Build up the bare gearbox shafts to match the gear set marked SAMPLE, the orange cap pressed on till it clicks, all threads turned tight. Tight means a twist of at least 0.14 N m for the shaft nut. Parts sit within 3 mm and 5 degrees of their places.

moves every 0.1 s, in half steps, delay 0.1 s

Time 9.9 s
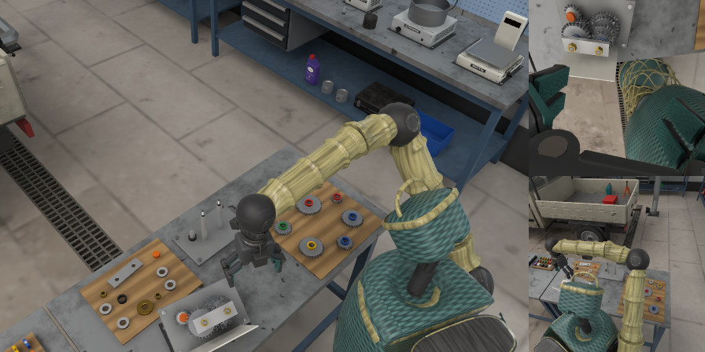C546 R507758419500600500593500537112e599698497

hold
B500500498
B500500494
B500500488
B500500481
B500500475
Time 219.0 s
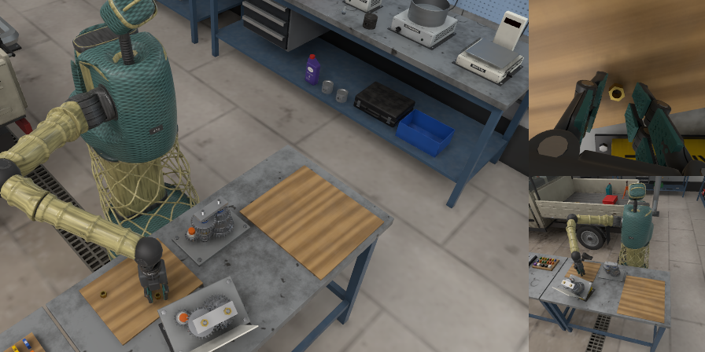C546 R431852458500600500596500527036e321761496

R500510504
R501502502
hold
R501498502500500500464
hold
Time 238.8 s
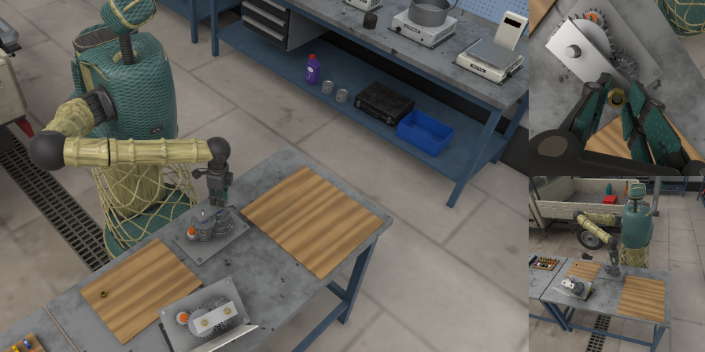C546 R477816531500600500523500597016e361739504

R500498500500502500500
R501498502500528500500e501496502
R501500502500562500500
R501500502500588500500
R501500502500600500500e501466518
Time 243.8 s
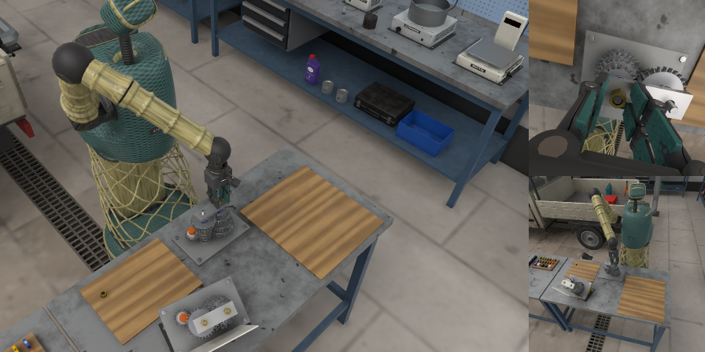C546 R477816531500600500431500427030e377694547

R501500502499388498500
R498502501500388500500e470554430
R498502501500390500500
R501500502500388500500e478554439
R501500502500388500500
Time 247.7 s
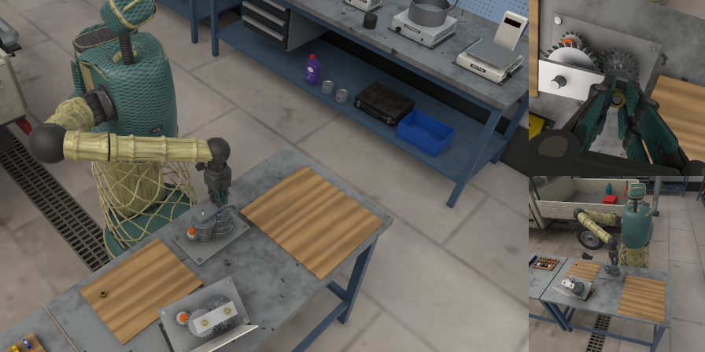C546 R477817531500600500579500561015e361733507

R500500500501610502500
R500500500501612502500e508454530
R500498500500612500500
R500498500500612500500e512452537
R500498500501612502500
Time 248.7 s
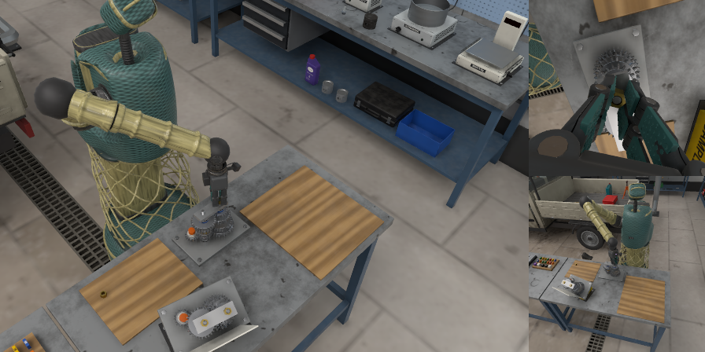C546 R477817531501600500516500401015e367708527

R503498501501612502500e531448568
R503498501498612501500
R503498501498612501500e537454575
R503498501501612502500
R502498499501612502500
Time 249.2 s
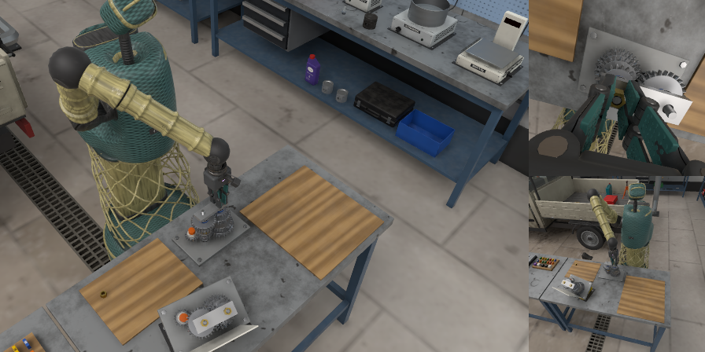C546 R477817531501600500422501437015e376695545

R503498501500612500500
R503498501498612501500e551468591
R503498501499610503500
R503498501501600502500
R503498501500584500500e541490569
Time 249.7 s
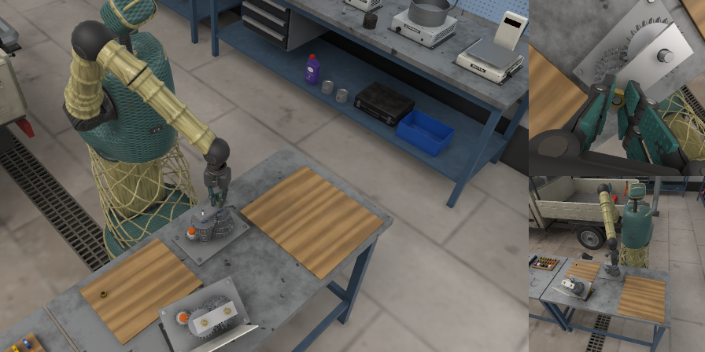C546 R477817531501600501406500535015e388686567

R503496501498550501500
hold
hold
R500500500500500500500
hold
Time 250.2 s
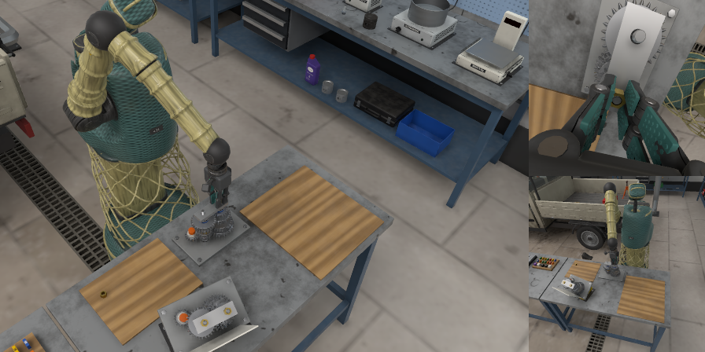C546 R477817531500600500428500569015e394685577

hold
hold
R500500500500498500515
hold
hold
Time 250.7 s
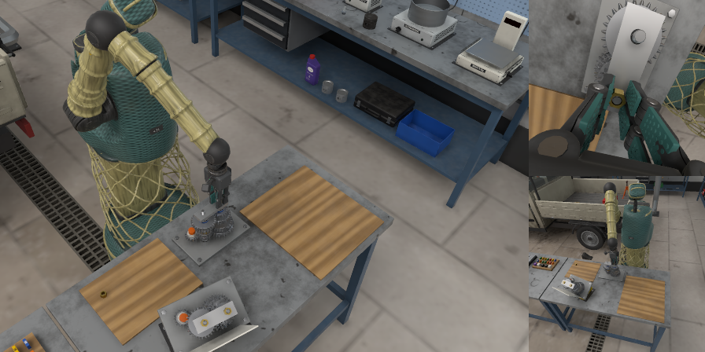C546 R477817531500600500428500569026e394685577

hold
R501500502500498500500
R501498502500472500500
R503498501500438500500
R502498499500410500500e457512430
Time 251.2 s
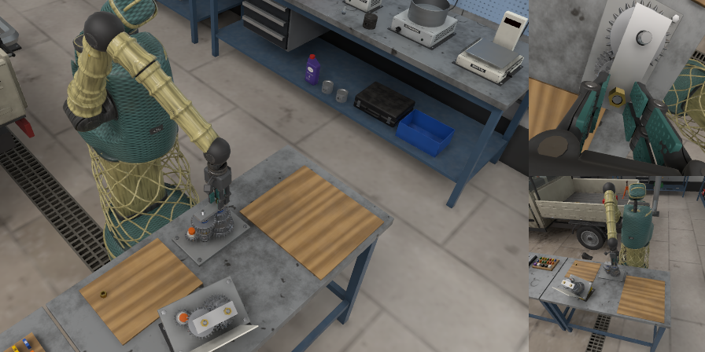C546 R477817531500600500422500563030e393685575

R499500498499396498500
R500500500499390498500e448524415
R499500503498388501500
R500500500498388501500e455536415
R500500500500390500500
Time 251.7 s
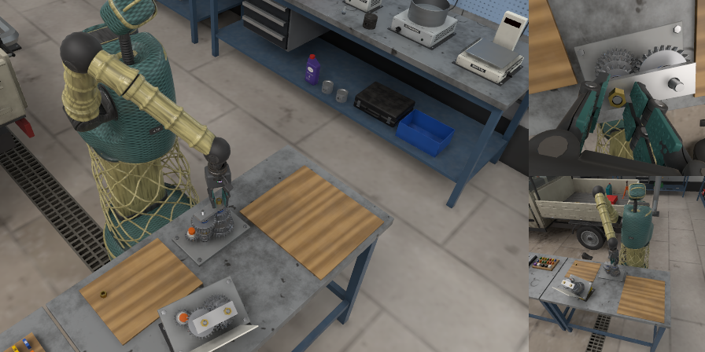C546 R477817531500600500404500473030e381690555

R500500500500390500500e459546418
R500500500500390500500
R500500500500390500500
R500500500500388500500e469552432
R501500502499388498500
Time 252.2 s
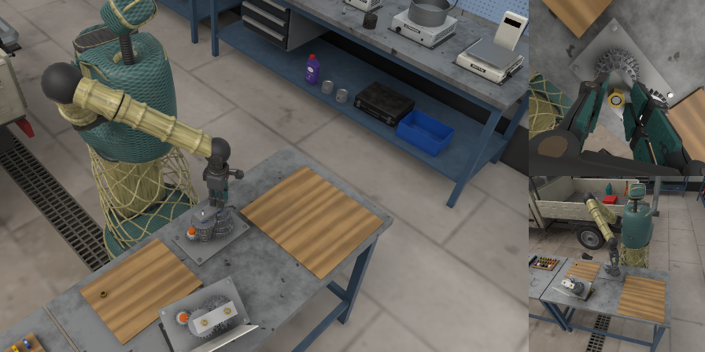C546 R477817531500600500485500401030e371702534

R500502500499390498500e477554442
R501502502500390500500
R501500502500388500500e483554450
R500500500500388500500
R498500501498388501500e487552459
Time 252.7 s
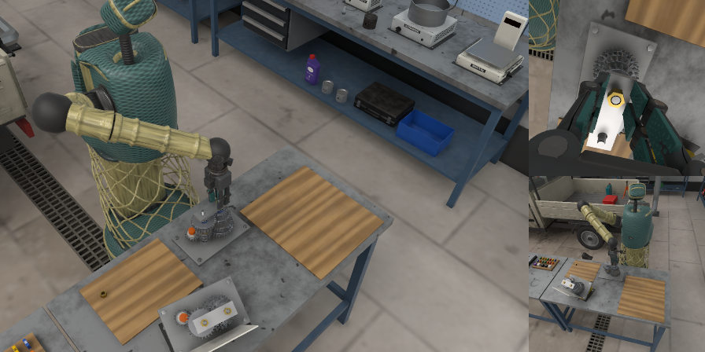C546 R477817531500600500571500430030e365717519

R501500502497388499500
R500502500500388500500
R500500500500390500500e494546469
R501500502500392500500
R500502500500394500500e494544473
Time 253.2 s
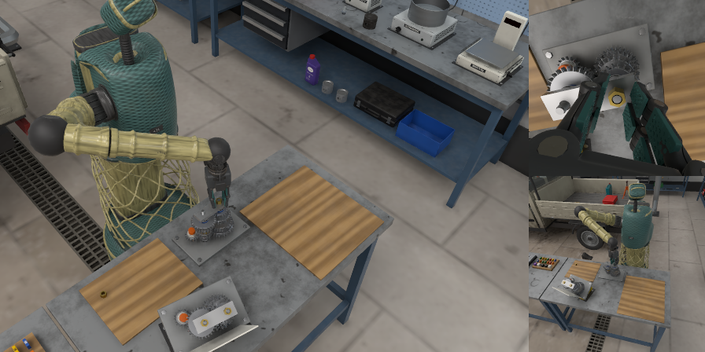C546 R477817531500600500596500526030e362729509

R501500502500394500500
R500500500500400500500e495538480
R500500500500408500500
R501502502500436500500
R501500502500472500500
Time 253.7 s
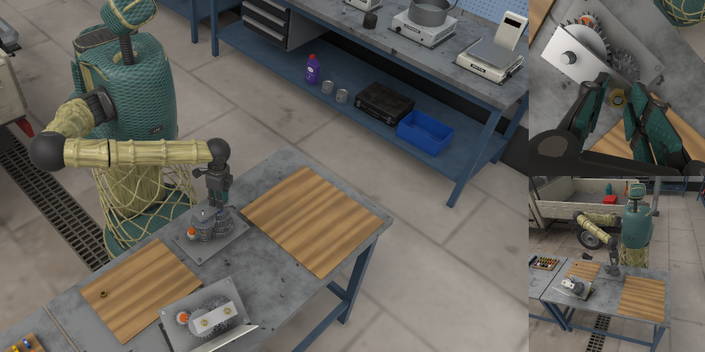C546 R477817531500600500535500594030e361740504

hold
hold
R500500500500502500470
hold
hold
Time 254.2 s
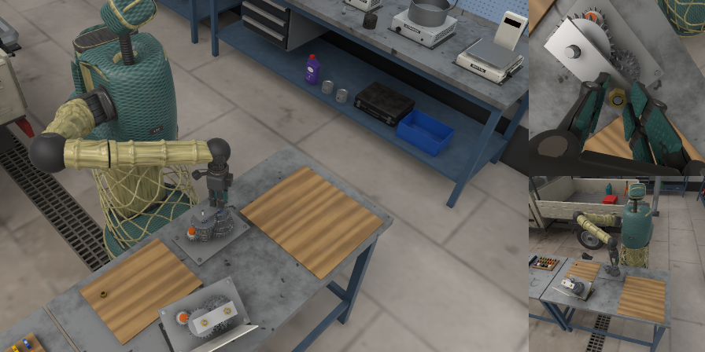C546 R477817531500600500524500597022e361740503

hold
hold
R500498500500522500500e498496501
R500498500500556500500
R500498500500582500500e501474513
R500498500500598500500
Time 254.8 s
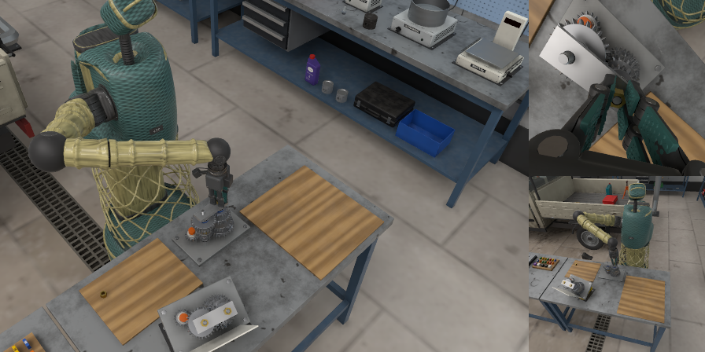C546 R477817531500600500535500594015e361739504

R500498500500606500500e503462521
R500498500500606500500
R500498500500608500500e505460525
R500498500501610502500
R500498500501610502500e509454532
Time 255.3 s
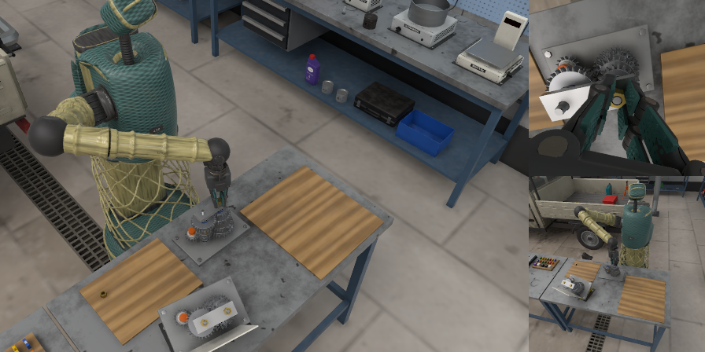C546 R477817531501600500596499528015e362729510

R500498500501612502500
R500498500500612500500e513450539
R502498499500612500500
R502498499501612502500e516450546
R502498499501612502500
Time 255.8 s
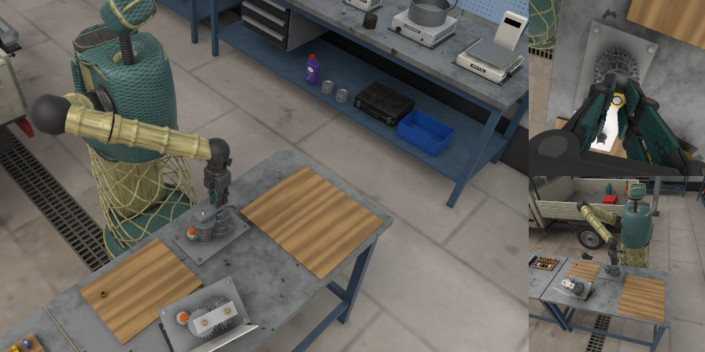C546 R477817531501600500565500424015e365716519

R502498499501612502500e523446554
R502498499501614502500
R503498501501614502500e529448564
R503498501498612501500
R503498501498610501500e534452573
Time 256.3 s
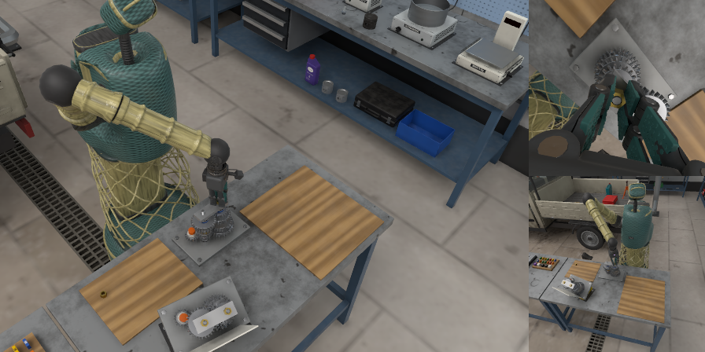C546 R477817531501600501466501406015e371702534

R503498501501612502500
R502498499501604502500
R503496501498588501500e535466567
R503496501498568501500
R503496501500550500500
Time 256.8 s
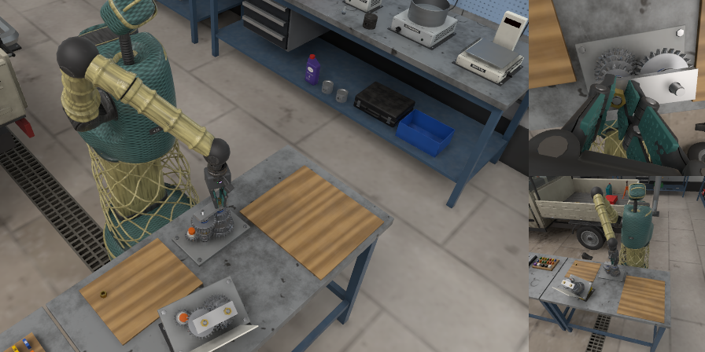C546 R477817531500600501405501467015e380691553

R503496501500538500500
R503496501500528500500
R503496501500518500500
hold
hold
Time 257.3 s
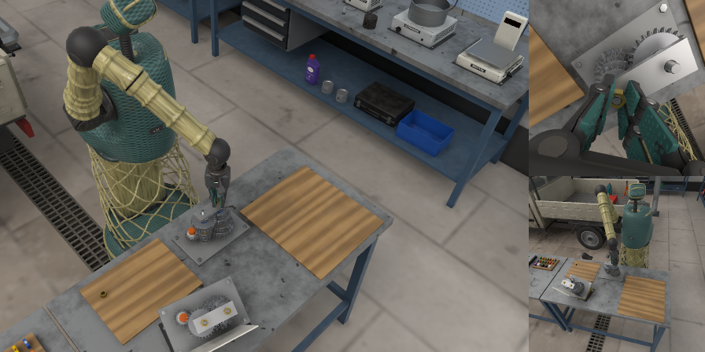C546 R477817531500600500400500506015e384688560

R500500500500500500500
hold
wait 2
R501500502500500500516
hold
hold
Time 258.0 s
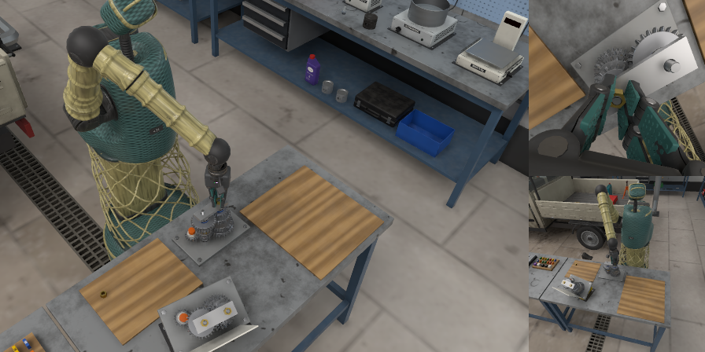C546 R477817531500600500400500508019e384688560

hold
R500500500
R496490497
R492476493499500498505
R474466478499490498500
R450466459500474500500
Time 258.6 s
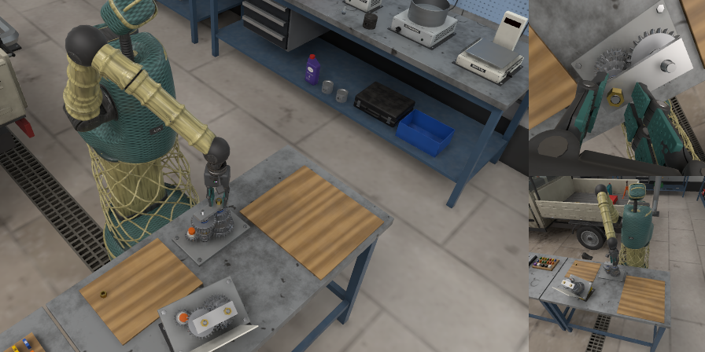C546 R477816530500600500400500508034e382687561

R429478443500462500500e415506447
R421488436500456500500e406514438
R417494434500456500500e408518442
R418502436498458501500e413522448
R421512436498462501500e419526449
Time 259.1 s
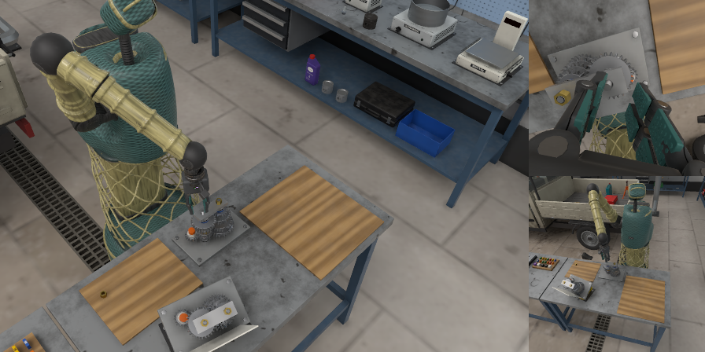C546 R458810515501600500403501474036e360689548

R420520435498466501500e423530452
R420526435499460503500
R421530436499452503500
R422534438500448500500e418550447
R423536440500448500500e417554450
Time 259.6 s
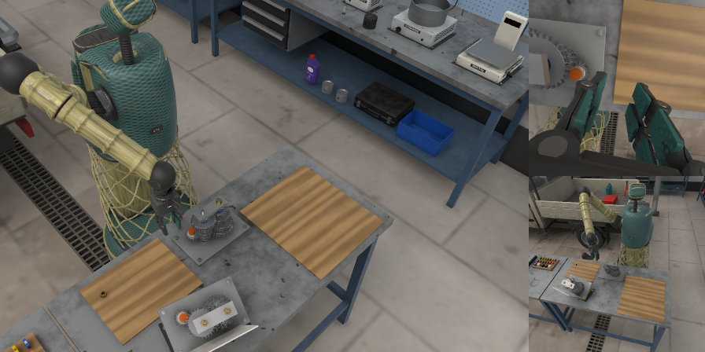C546 R437815498500600500420500440036e338698535

R425540439498450501500e424554458
R427542440498452501500e428556462
R428542441498454501500e430556466
R426544441498456501500e433556471
R426544441498456501500e435556474
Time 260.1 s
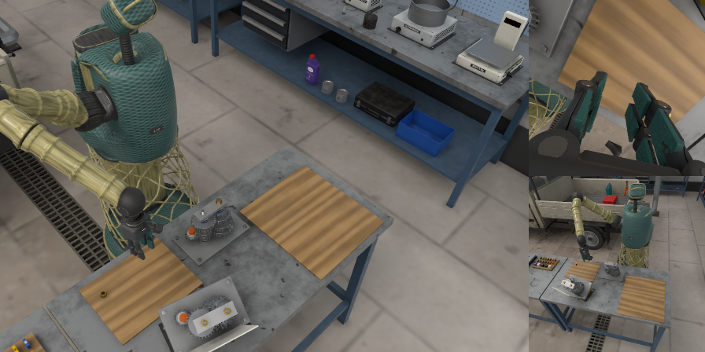C546 R416826481501600501456501410036e316714523

R427544442498456501500e437558478
R428546441498456501500e440558479
R429548443498454501500e444560481
R434550448498458501500
R441554453498464501500
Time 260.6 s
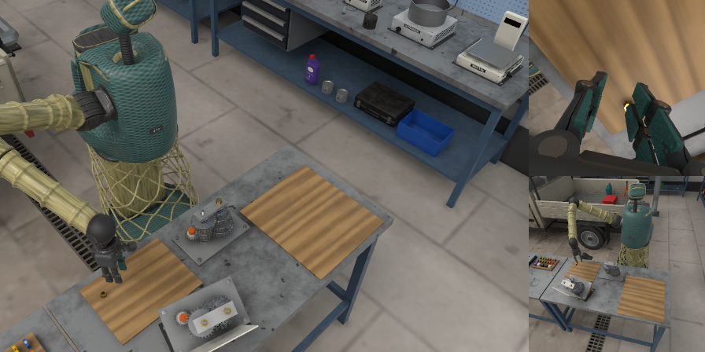C546 R398837467500600500492501400036e299730516

R459548468498476501500
R480540484
R495522496
R501508502
hold
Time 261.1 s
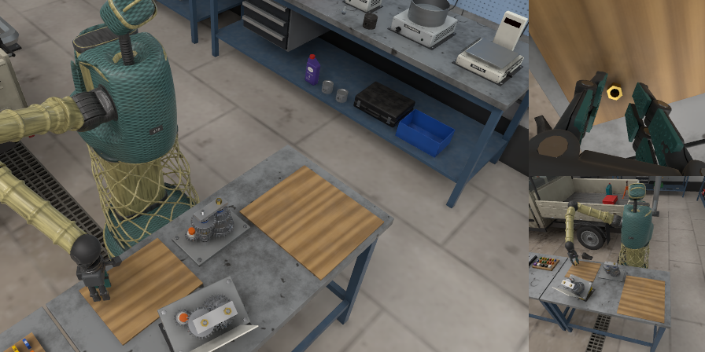C546 R386850458500600500515500401036e294738514

hold
hold
hold
hold
R501496502
hold
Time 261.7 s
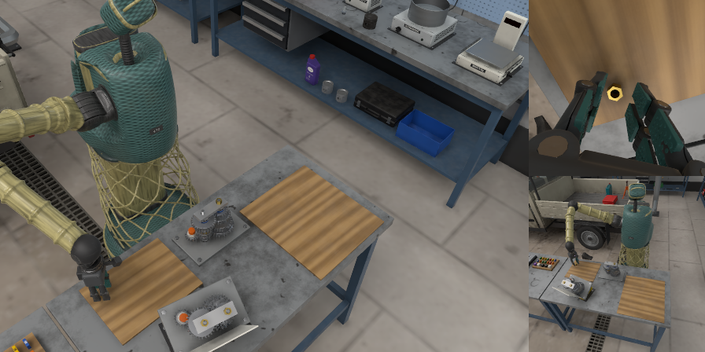C546 R386850458500600500515500401036e294738514

hold
hold
R501508502e498508497
R500518504e499512494
R499522503
R499518503
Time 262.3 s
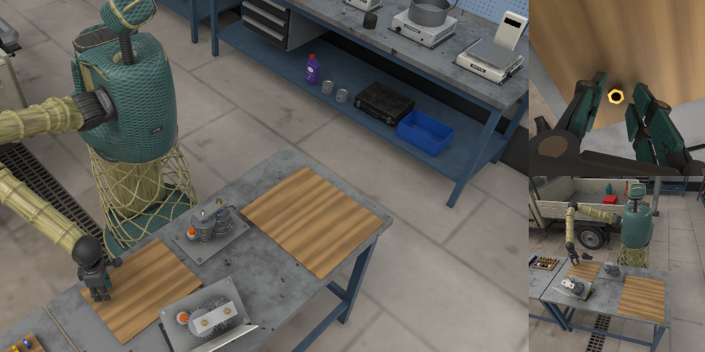C546 R386852458500600500515500401036e294739513

R499510503
hold
hold
R501500502500502500464
hold
R501498502500500500500
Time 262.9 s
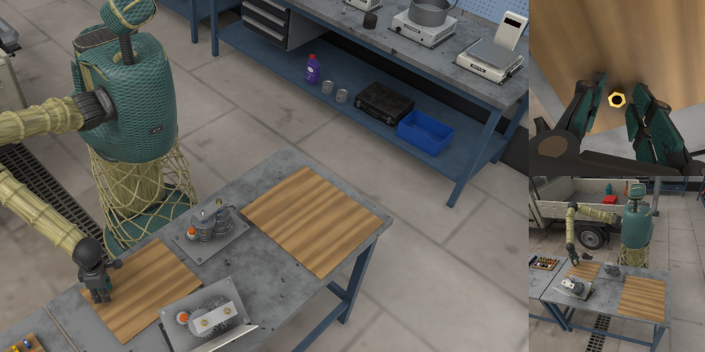C546 R386855458500600500514500401035e295740513

hold
hold
hold
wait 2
R504484503
R511470508500498500500
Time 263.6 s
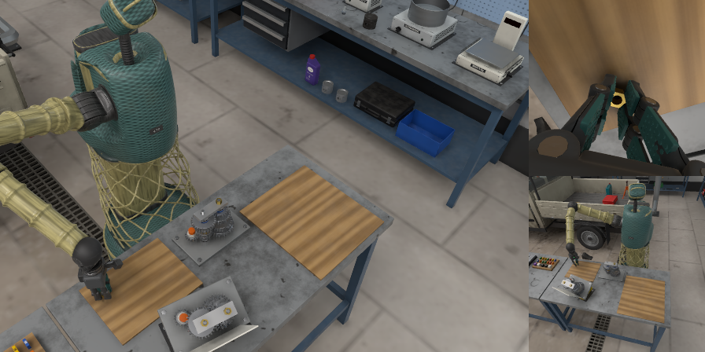C546 R386854459500600500514500401015e295740513

R525458520500484500500
R539452533500466500500e507486505
R555452545500448500500e514488501
R567454554500434500500e521488497
R572456559500428500500e529486495
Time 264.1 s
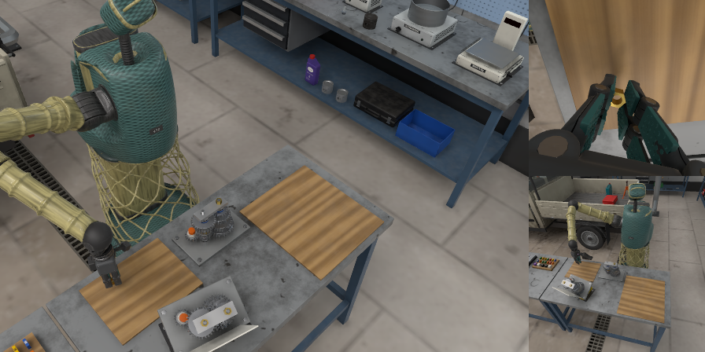C546 R396843466500600500543500410015e296736514

R574456562500428500500e534484495
R575456561500430500500e538484495
R575458561502432499500e541484495
R573460560502432499500e543486494
R574456559500432500500e545486495
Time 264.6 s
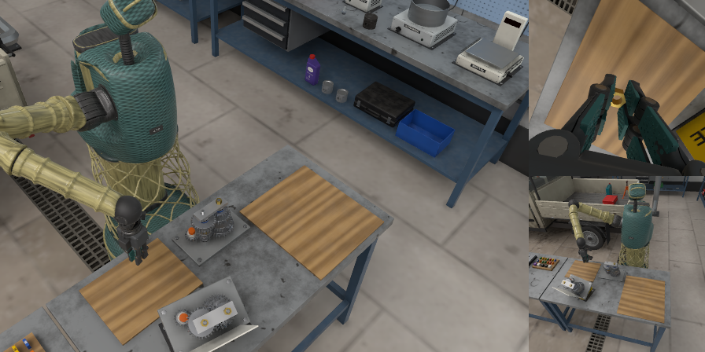C546 R416832483500600500589500455015e306731513

R575456561500432500500
R576458563502432499500
R575456561502432499500
R573458560502432499500e552492494
R574458559501430497500e553494493
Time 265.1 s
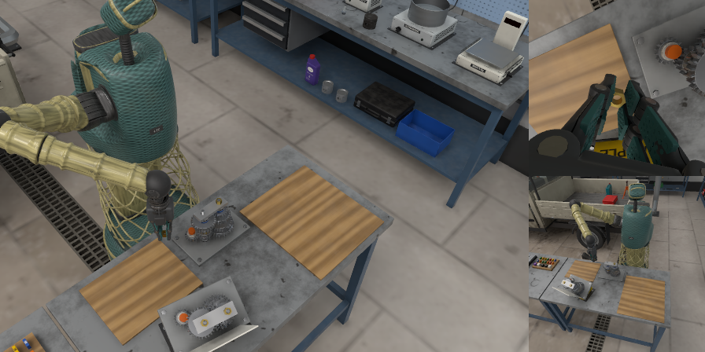C546 R436820499499600500598501518015e321726512

R574458559499430498500e557492496
R574458559500430500500e561492498
R573462560502430499500e561496498
R563470552502434499500e554500498
R550480541499442498500e544504496
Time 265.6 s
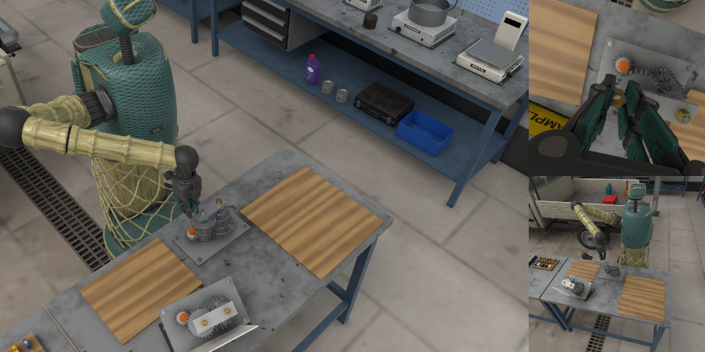C546 R454810513500600500571500570015e337724511

R534494529500466500500
R525504520500488500500
R513506511
R505502504
hold
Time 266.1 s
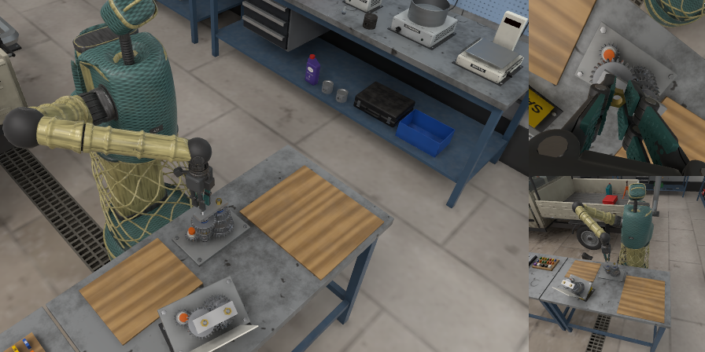C546 R463809520500600500549501587015e346724511

hold
hold
R505510493
R508520486
R509526488
R505524493
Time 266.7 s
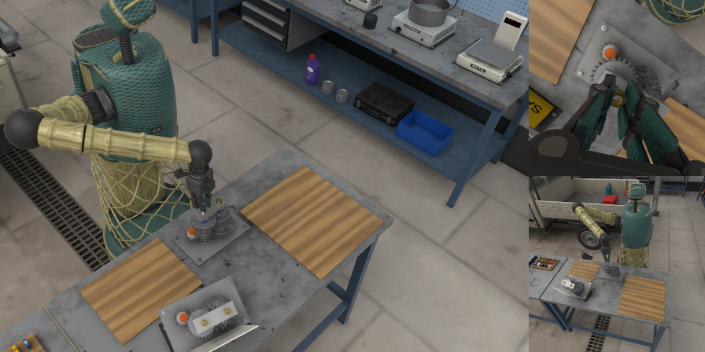C546 R464811519500600500549500587015e347725510

R500520500
R498516501
R500510500
hold
hold
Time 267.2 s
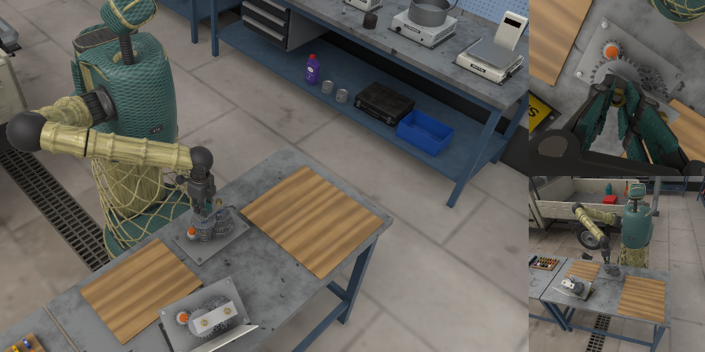C546 R464815518500600500549500587015e348727510

R500502500500534500500
R500502500500572500500e504478516
R501502502500596500500
R503502501500606500500
R503502501500610500500e515454535
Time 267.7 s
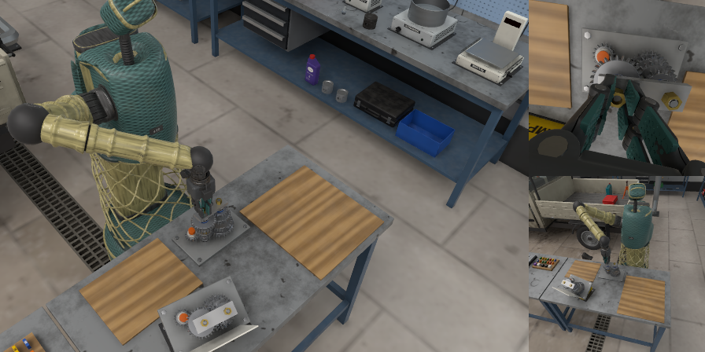C546 R464815518500600500587500548015e349722513

R503502501500612500500
R500502500500614500500
R503502501500612500500e524448546
R503502501500612500500
R503502501500612500500
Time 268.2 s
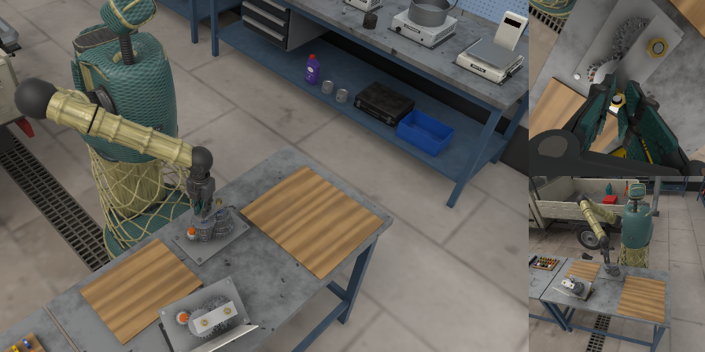C546 R464815518500600500586500449015e354709524

R503502501500612500500e533450559
R503502501500610500500
R503502501500612500500
R503502501500612500500
R503502501500612500500e550460573
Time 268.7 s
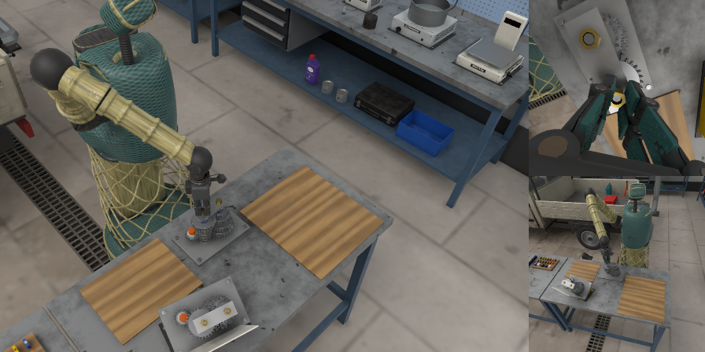C546 R464815518500600500498500400015e363695540

R503502501500610500500
R503502501500612500500
R503502501501612502500
R503502501501612502500
R503502501500612500500e563484580
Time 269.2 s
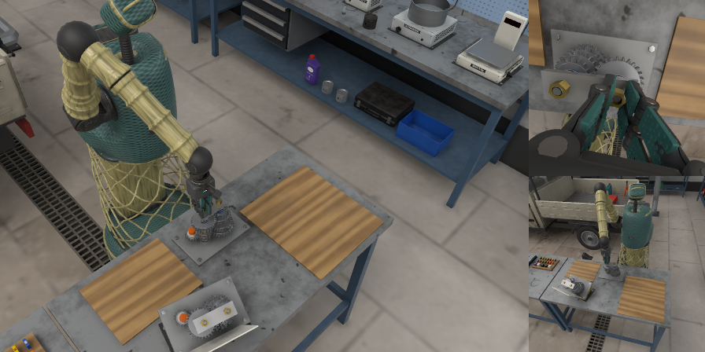C546 R464816518500600500418500442015e378686561

R503502501500610500500
R503502501500610500500
R503502501500612500500
R503502501500610500500
R503500501500600500500e555510561
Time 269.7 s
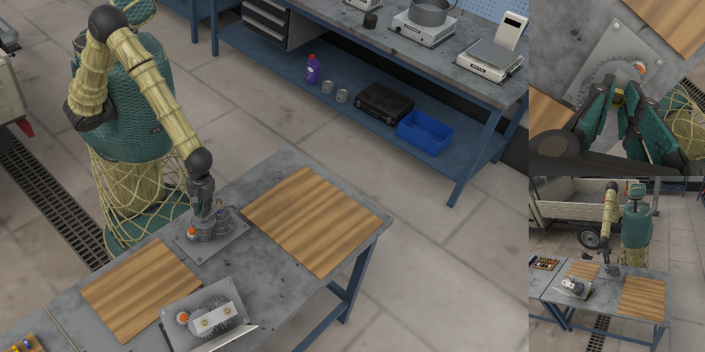C546 R464816518500600500414500551015e395683583

R503500501500584500500e531508531
R503500501500550500500
hold
hold
R500500500500500500500
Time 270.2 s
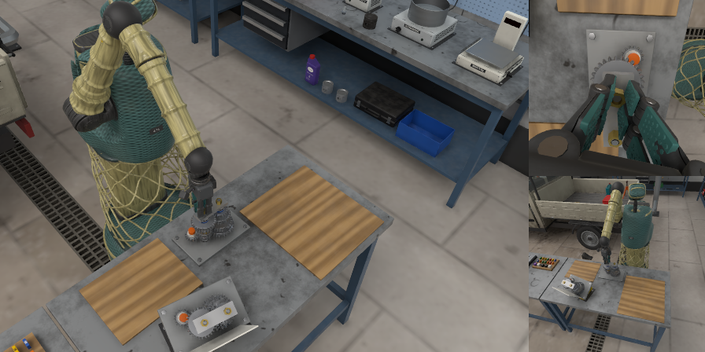C546 R464816518500600500450500586015e403685592

hold
hold
hold
R500500500500500500500
hold
hold
